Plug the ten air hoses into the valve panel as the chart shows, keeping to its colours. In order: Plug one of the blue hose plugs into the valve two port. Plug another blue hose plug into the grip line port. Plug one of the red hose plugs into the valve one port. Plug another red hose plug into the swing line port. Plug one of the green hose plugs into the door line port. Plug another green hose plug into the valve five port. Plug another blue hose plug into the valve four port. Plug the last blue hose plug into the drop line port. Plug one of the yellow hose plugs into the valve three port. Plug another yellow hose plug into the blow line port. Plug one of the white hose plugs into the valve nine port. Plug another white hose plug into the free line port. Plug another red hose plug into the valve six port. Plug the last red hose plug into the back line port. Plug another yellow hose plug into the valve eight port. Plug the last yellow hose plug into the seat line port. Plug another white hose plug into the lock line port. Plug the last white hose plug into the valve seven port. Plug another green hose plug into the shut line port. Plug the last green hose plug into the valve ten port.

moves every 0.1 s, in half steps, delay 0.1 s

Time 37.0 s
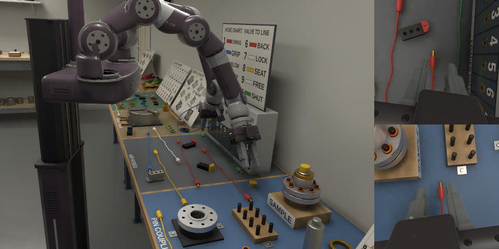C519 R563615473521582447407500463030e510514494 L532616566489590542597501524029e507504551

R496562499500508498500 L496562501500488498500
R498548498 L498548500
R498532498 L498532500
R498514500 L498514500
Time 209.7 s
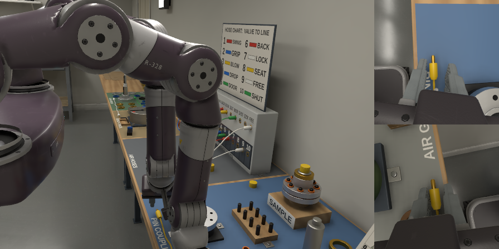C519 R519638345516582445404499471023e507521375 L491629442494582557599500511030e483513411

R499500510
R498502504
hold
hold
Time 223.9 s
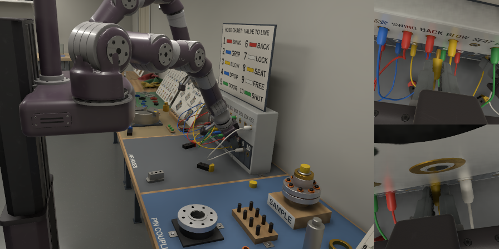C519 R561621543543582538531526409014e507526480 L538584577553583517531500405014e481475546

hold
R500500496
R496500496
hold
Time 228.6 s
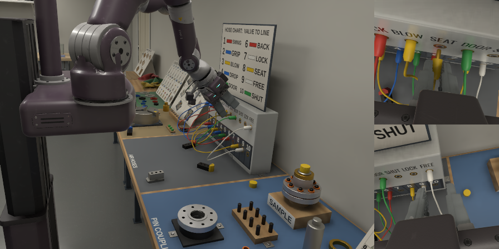C519 R551569512571566524532500405030e490472466 L550594563555582519531501405014e489485536

L508496501
L510496501
L512494501
L514494501
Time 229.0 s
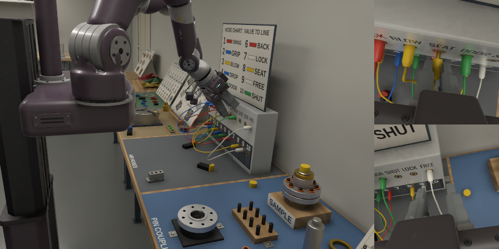C519 R550569512571566524532500405030e490472466 L551594563554582518531501405014e490486536

L516494503
L518494504
L514494503
L516494503
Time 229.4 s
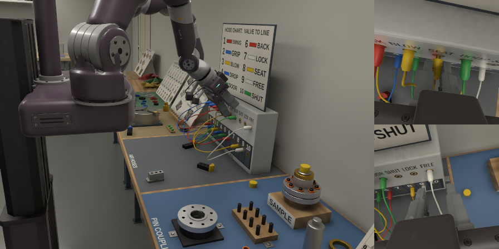C519 R550569512571566524532500405030e490472466 L552594563553583518532501405014e491486536

L520494504
R500500498 L522492506
L524492506
L526492506
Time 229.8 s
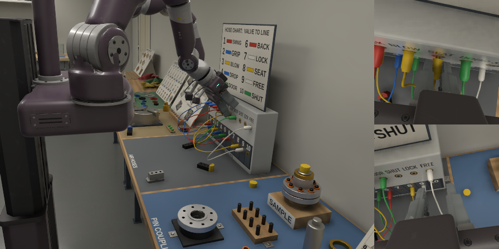C519 R550569512571566524532500405030e490472466 L553594563553583518531501405014e491486536

L527492507
L524492506
L526492506
R504500498 L527492507
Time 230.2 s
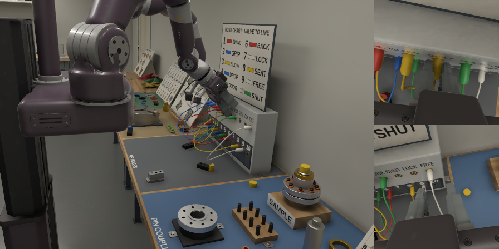C519 R550569512571566524532500405030e490472466 L554594564552583518532501405014e492487537

L531490509
L533490509
L535490509
L535490509
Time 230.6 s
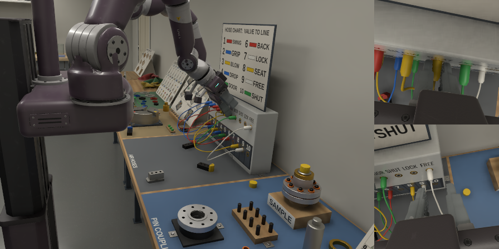C519 R549568512571566524532500405030e490472466 L554594564552584518532501405014e492487537

L537490512
L541490512
L506502499500500500500
hold
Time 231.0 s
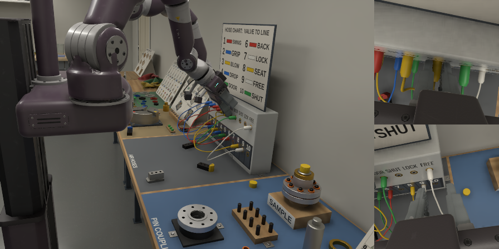C519 R549568511571566524532500405030e490472466 L554594564551584518532501405014e493487537

hold
L508502499
hold
hold
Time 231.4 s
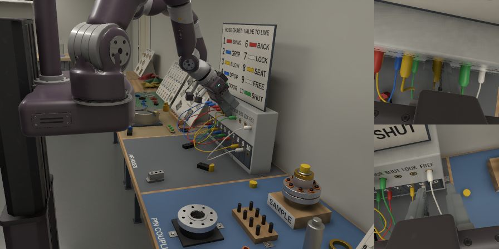C519 R550569512571566524532500405030e490472466 L554594564551584518532501405014e493486537

L504502498
L500502496
L498502496
hold
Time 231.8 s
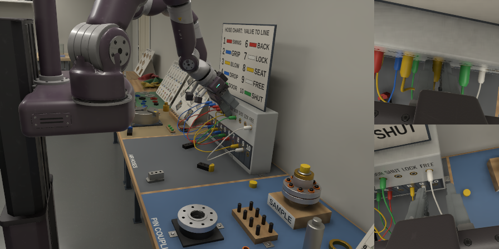C519 R551569512571566524532500405030e490472466 L554594564551584518532501405014e492486536

hold
hold
L498498498500500500500
hold
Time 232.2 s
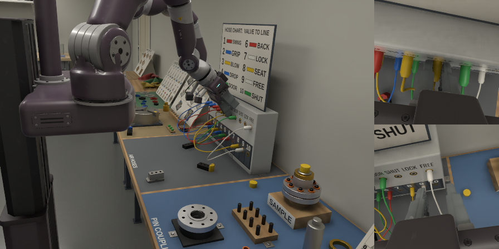C519 R550569512571566524532500405030e490472466 L554594564552584518532501405014e492486536

hold
hold
L498498498500500500516
hold
hold
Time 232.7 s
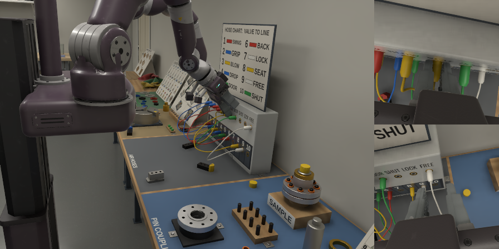C519 R550569512571566524532500405030e490472466 L554594564552584518532500405030e492486537

hold
L496494496
L493484493
R499498494 L487468491
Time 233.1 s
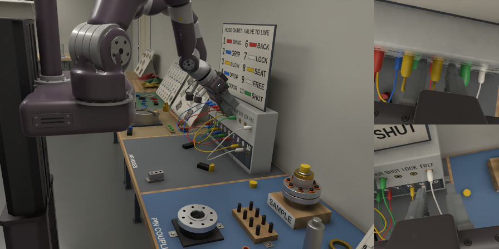C519 R551569512571566524532500405030e490472466 L554593564552584518532500405030e491485536

R499498488500504500500 L477448486500496502500
R502496474500508500500 L474438481500492502500
R506496454500514502500 L474446473502488500500
R510498439500518504500 L475458468502484500497
